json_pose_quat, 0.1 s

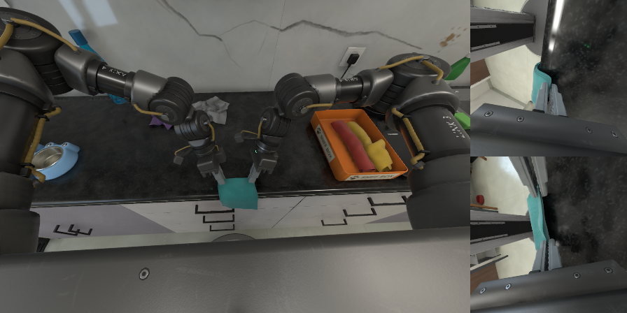R 354 -74 40, -34 29 -90, 94 5 -34, 3. L 354 30 41, -34 -29 -90, 94 -5 -34, 6. Base. Head -3 56. Camera 121 -4 524, 56 -3 -83, -5 -100 0
{"right": {"position": [0.354, -0.074, 0.040], "rotation": [0.226, -0.690, -0.688, 0.019], "gripper": 0.003}, "left": {"position": [0.354, 0.030, 0.041], "rotation": [0.017, -0.689, -0.688, 0.227], "gripper": 0.006}, "base": [0.000, 0.000, 0.000], "head": [-0.054, 0.979]}

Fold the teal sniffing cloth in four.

{"right": {"position": [0.381, -0.074, 0.038], "rotation": [0.207, -0.693, -0.690, 0.001], "gripper": 0.001}, "left": {"position": [0.382, 0.030, 0.038], "rotation": [0.001, -0.695, -0.689, 0.207], "gripper": 0.008}}
